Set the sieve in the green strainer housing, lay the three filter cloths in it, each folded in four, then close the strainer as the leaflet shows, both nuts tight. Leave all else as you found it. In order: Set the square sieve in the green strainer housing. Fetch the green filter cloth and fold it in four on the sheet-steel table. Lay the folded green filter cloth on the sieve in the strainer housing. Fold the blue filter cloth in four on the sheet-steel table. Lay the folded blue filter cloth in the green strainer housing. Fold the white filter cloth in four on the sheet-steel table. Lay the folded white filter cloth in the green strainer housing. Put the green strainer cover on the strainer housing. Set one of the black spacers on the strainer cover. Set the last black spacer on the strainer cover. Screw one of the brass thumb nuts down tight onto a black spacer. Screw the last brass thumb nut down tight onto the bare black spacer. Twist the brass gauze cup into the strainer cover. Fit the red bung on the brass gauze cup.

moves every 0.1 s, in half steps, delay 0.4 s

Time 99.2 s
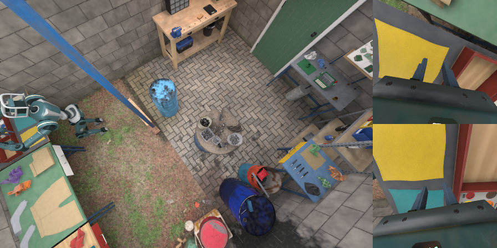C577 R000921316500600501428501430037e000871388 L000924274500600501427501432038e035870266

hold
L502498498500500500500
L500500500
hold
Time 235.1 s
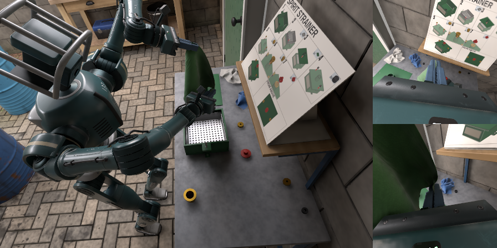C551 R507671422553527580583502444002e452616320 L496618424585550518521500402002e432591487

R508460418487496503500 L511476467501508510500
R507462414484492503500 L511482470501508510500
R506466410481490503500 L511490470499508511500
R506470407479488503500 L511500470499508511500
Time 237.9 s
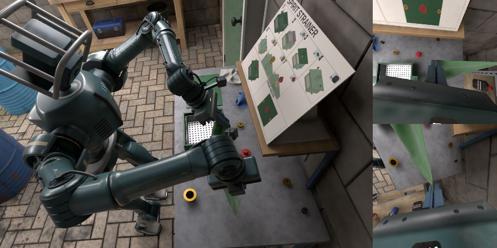C551 R518655306524596512597476503002e431607286 L516655362557582492486500401002e461603437

L501510502
R500500500
hold
hold
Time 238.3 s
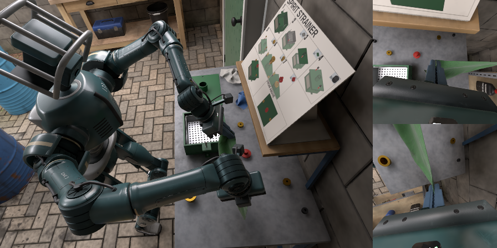C551 R522669306524596512597476503002e435614285 L520669361557582492485500401002e464610435

hold
hold
hold
hold
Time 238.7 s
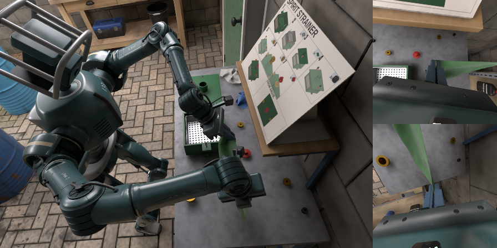C551 R522671306524596512597476503002e435614285 L520670361557582492485500401002e464611435

hold
hold
hold
hold
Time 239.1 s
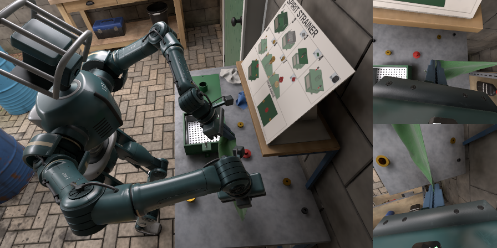C551 R522670306524596512597476503002e435614285 L520670361557582492485500401002e464611435

hold
R500500500
hold
hold
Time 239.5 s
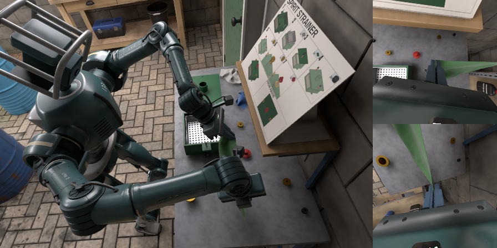C551 R522670306524596512597476503002e435614285 L520670361557582492486500401002e464611435

R513502499 L513502499
R527506500 L527508500500498500500
R537516500 L538518498499496496500
R540522497 L541524496498496489500
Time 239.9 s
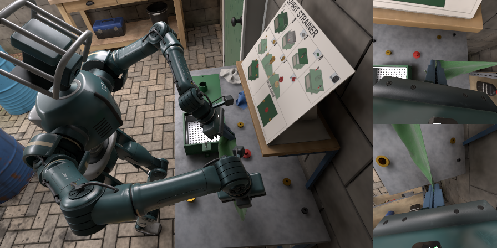C551 R522670306524596512597476503002e435614285 L520670361557582492486500401002e464611435

R530524495 L529530493498496486500
R516526494 L514534495498494483500
R502532496 L499538496498494483500
R492536497 L489542496498494483500e497504481
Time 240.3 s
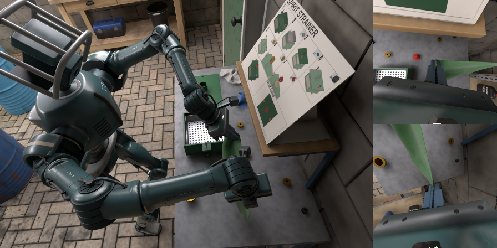C551 R527672306524596512597476503002e440617289 L525672361558581492487500401002e465613434

R480536496 L480542499498494483500
R472534498498498501500 L474538501498494486500
R465528499 L466534500499494490500
R459526499500500503500 L460530500500496494500
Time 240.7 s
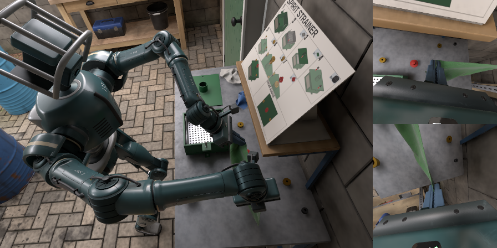C551 R531678305524596512597476503002e443622292 L529680360568573494491500400002e466617430

R456526498498502504500 L455530500
R456528498497500505500e478504472 L455530500
R456530498497500505500e479508473 L456530501
R458530497497500508500 L457530500
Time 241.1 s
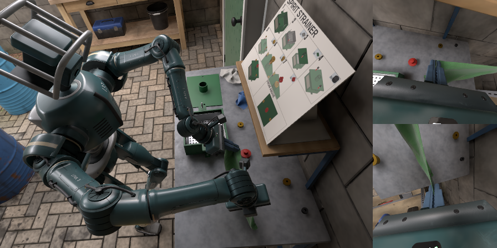C551 R525686304523597511597476504002e439622286 L524688360576565497496500400002e466618426

R458530497497500508500 L457530500
R456530498495500507500e482508479 L456530501
R456530498495500507500e479516476 L457532500
R456532498497502508500 L457532500e502522487
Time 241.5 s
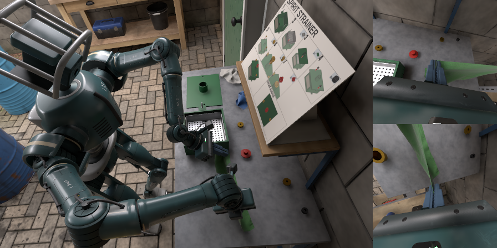C551 R516692304520597509598479503002e434622279 L514695359577564497496500400002e466619424

R456532498498502507500 L456530498e506532492
R459530499497500505500e480514480 L457530500e506530492
R460528497e482522479 L460528500e501524486
R465526496500500503500e481518482 L465524499e503528492
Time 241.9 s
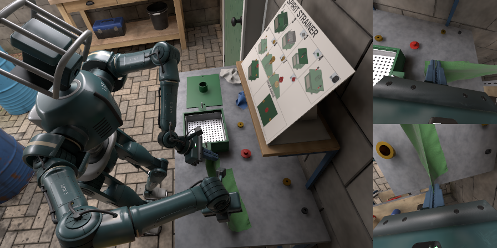C551 R506699304515599506599485504002e430624275 L504702359577564497496500400002e466622421

R473520500500500503500 L473520500500500500500e505532496
R482512500 L483514502e505524503
R492506499 L492506499e504514505
L497502500e501504502
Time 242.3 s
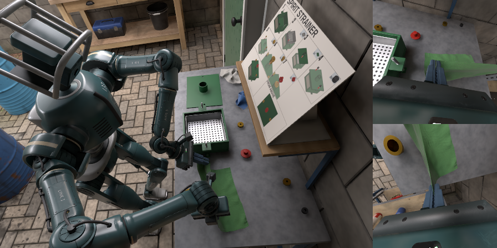C551 R496706303511599504599489503002e426628271 L495708359577564497496500400002e466628419

hold
R500500500
hold
R504502499 L503502500
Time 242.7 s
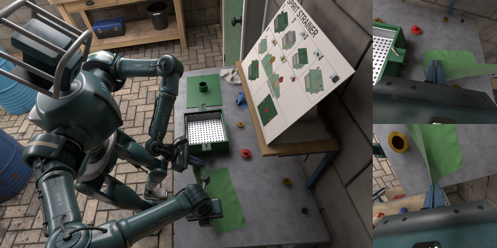C551 R492709303510599504599490503002e424629269 L490712359576564497496500400002e467633419

R514506501 L513506499500500503500
R523512502498498501500 L523510502500498506500
R530516501498496501500 L528512502499496511500
R530516501 L527512500500496516500
R527514500498498501500 L521512500499496517500
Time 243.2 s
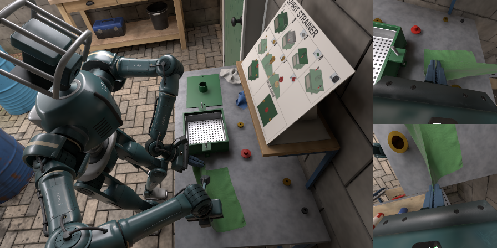C551 R492709303510599504599490503002e424629269 L490712359577564497496500400002e467633419

R523512502 L518510500499496517500
R520510501 L517508501500496516500
R517510501500498500500 L516508500500496516500
R516510500 L514510501499496517500
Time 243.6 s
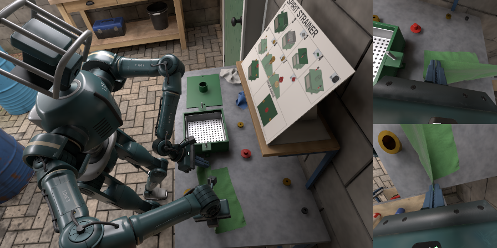C551 R498712303509600504599491505002e429631272 L496714359571570499499500400002e469635422

R516512500498498501500 L514510501499496517500
R516510500 L514508501498494515500
R514510501 L513508499498494515500
R514512501499498498500 L510510499500496516500
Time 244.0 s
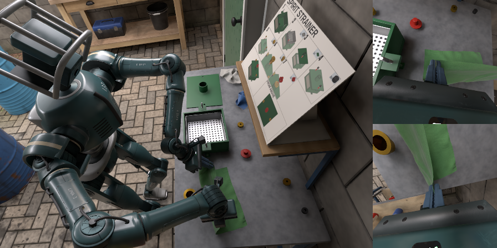C551 R503714304508600503599491506002e433633275 L500716359562578501502499400002e470636424

R514512501 L511510501500496516500
R514512501500498500500 L513510499499496517500
R513514502 L513512499499496517500
R513514499498498501500 L511512501498496515500
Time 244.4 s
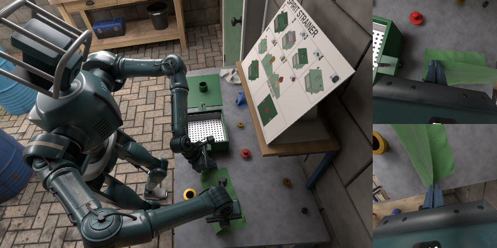C551 R506717304508600503599492507002e436635278 L503718359551586502506498400002e470639426

R514514501498498501500 L511512501499496514500
R514516504 L513514502500496516500
R515518505498498501500 L514516504500494516500
R518522508 L514522507498494515500
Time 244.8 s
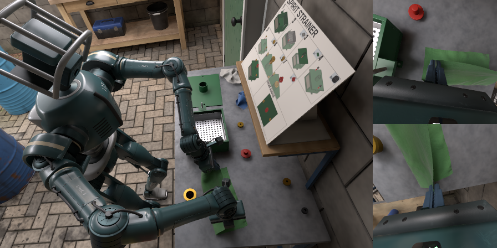C551 R509720304508600502599492508002e439638281 L505721359540592503510499400002e470642426

R521528509498498501500 L515526508499496514500
R523534512498496501500 L518532511501498510500
R523538512 L516534510e496520493
R522536510498496501500 L515534508e496516493
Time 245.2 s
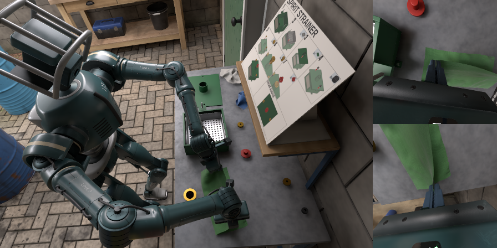C551 R512723304507600502599493510002e442641284 L508724360530595503513499401002e470647425

R517530507 L514528507
R511524504 L511522504498498501500
R508514501 L506514500
L502506499500500500500
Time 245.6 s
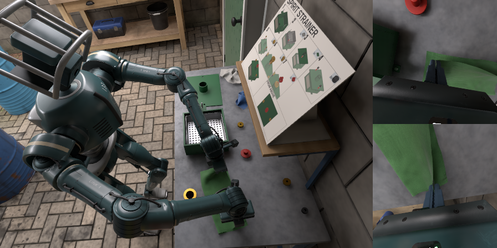C551 R517731307506600501599494512002e447647291 L512731362521598503515500401002e469652424

hold
R500500500
hold
hold
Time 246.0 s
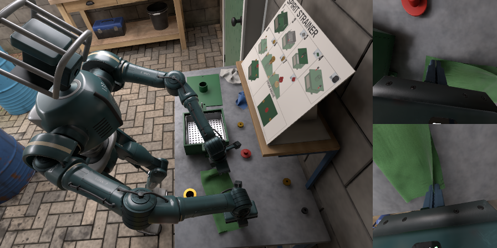C551 R520736308505600500599495513002e449652297 L514736363520598503516500401002e469656423

hold
hold
R500500500500498500528 L500500500500500500528
hold
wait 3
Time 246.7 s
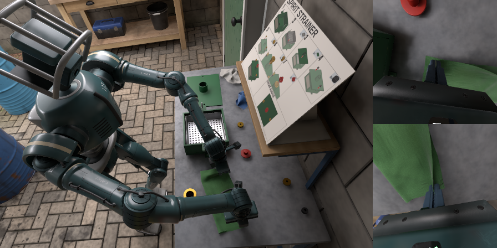C551 R520736308505600500599495513002e449652297 L514736363521598503516500401002e469656423

hold
hold
hold
R500478500500500500530 L500484500
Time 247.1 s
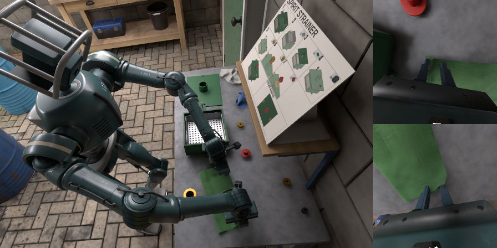C551 R520736308505600500599495514029e449652297 L514736363521598503516500401030e469656423

R500454500500502500500 L500464500
R497438503500510500500 L500444503
R494438508500520503500 L498434507
R494454511500528503500 L496430514500500497500e511450528
R492476512501532502500e499476498 L495430518e509446529
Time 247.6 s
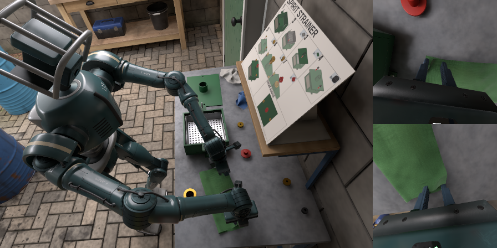C551 R520735308505600500599495514033e449651296 L514735363521598503516500401030e469655423

R489486512503532503500e501480502 L496432522502500496500
R491486514503532503500 L495432525
R491488514501532502500 L494436529500500497500
R492488512500532503500 L495438534502500496500
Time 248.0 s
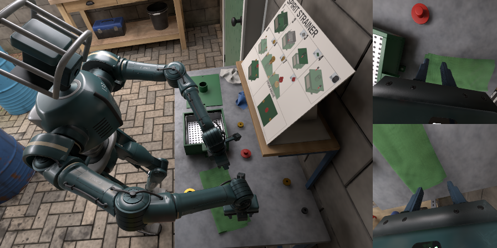C551 R520722309505600499600495500060e448643294 L514721364522598503516500401030e471646428

R492486512500532503500 L494448545502500496500
R491486514501534502500 L495458555502498496500
R491486514501534502500 L497470564500498494500e494468563
R491488514501532502500 L498478568500498494500
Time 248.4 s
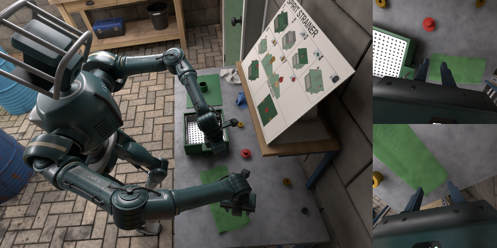C551 R517719312503600500597497475060e448639293 L512706370524597503516499401030e472636436

R490490516501532502500 L498480571502498496500
R490492516501532502500 L497482569502498496500
R489496520501532502500 L497482569503498495500
R488498523500532500500 L497480569503498495500
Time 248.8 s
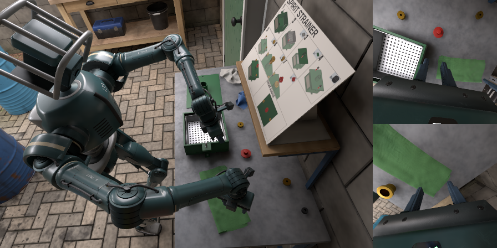C551 R515716315501600500587499451060e447636293 L511696381528596504516500401030e471628449

R487500525500532500500 L498480568500498494500e477486562
R487500525500532500500 L499480569500500494500e473484561
R487500525500534500500 L498480571502500496500
R488500523500534500500 L497480569502498496500
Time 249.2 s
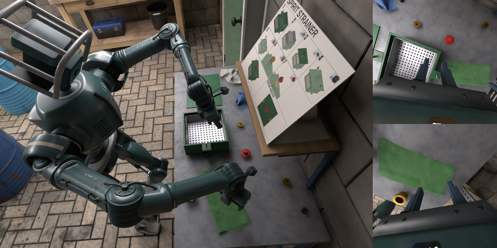C551 R513714319500600500572500431060e447634293 L510692397532595506518500402030e468625463

R487500525501532502500 L497482569500498494500
R487500525501532502500 L498480568502498493500
R488500523500530500500 L497482564
R490500519500526500500 L498484555502498496500
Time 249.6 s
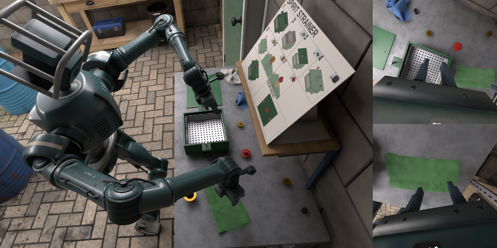C551 R510714324500600500553500415060e447631294 L510687413536593506518500402030e462622478

R493500514500520500500e500502500 L498488544e474498531
R495500510500514500500e500506497 L499492530502498499500
R497500505500508500500e500506497 L500494516
hold
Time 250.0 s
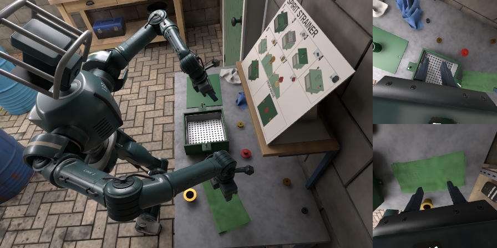C551 R507714330500600500530500405060e447630296 L509683428540591508520500402030e454623490

hold
hold
R500532503500498500500
R501562504500496500500
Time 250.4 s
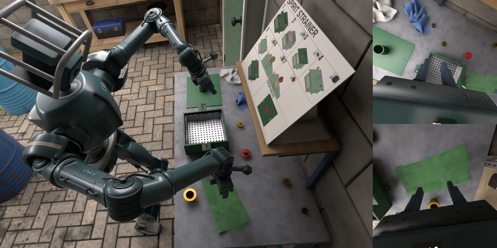C551 R506714332500600500519500402060e447630295 L508681435541591509521500402030e450623495

R500574506500496500500
R500572506500496500500
R500572506500496500500
R501566504500496500500
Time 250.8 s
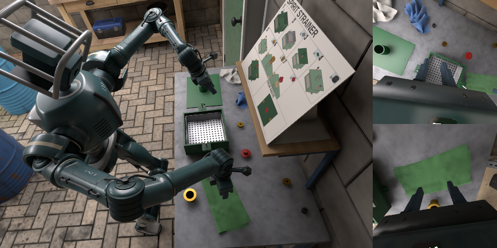C551 R506719333500600500520500402060e448632296 L508681435541591509521500402030e450623495

R500540503
hold
R500500500
hold
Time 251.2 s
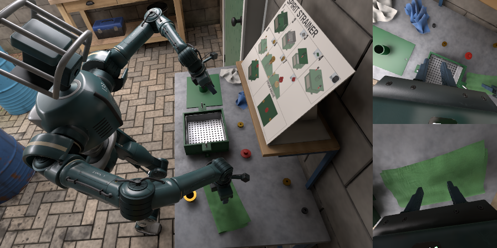C551 R506735334500600500523500403060e451642299 L508681435541591509521500402030e450623495

hold
R500502500
R500506500
R500508500
R500506500
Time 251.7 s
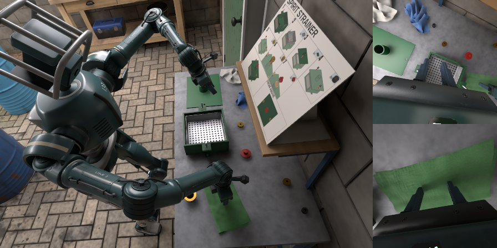C551 R506738334500600500524500403060e451645300 L508681435541591509521500402030e450623495

R501506502
R500508500
hold
R498510501
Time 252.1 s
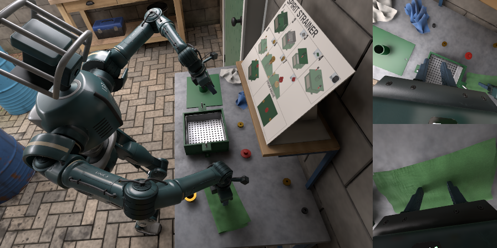C551 R506739334500600500523500403060e451646300 L508681435541591509521500402030e450623495

hold
hold
R499508498
hold
hold
R498508501500500500497
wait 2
R499508498500500500497
hold
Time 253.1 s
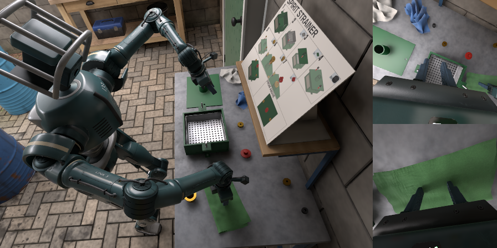C551 R506740334500600500523500403060e451646301 L508681435541591509521500402030e450623495

R499508498500500500497
hold
R497510500501500502497
hold
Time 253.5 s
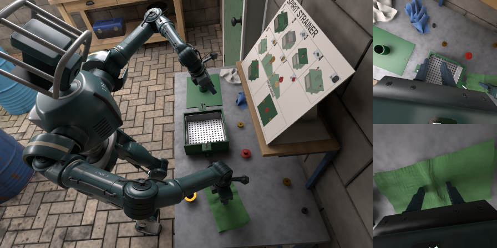C551 R506740334500600500523500403054e451646301 L508681435541591509521500402030e450623495

R497508500500500500497
hold
R497508500501500502497
hold
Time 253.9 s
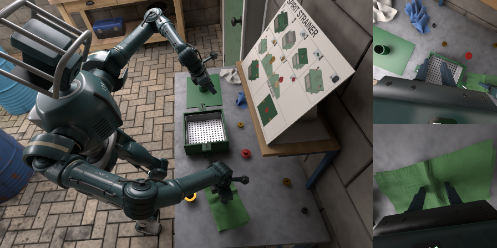C551 R506740334500600500523500403049e451646300 L508681435541591509521500402030e450623495

R499510498500500500497
hold
R497508500500500503497
hold
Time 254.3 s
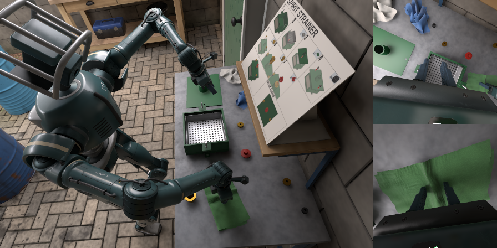C551 R506739334500600500523500403043e451646300 L508681435541591509521500402030e450623495

R498510501500500500497
hold
R497508500500500500497
hold
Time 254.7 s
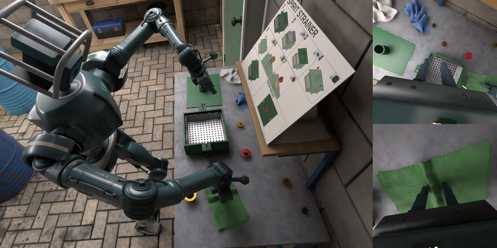C551 R506740334500600500523500403037e451646301 L508681435541591509521500402030e450623495

R499508498501500502497
hold
R497510500500500500497
hold
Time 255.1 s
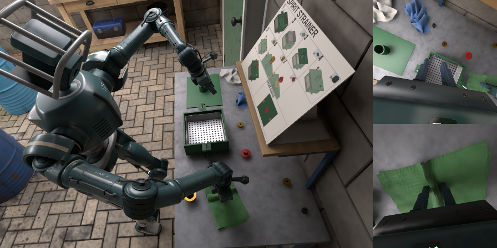C551 R506740334500600500523500403032e451646301 L508681435541591509521500402030e450623495

R497508500498500501497
hold
R497508500501500502497
hold
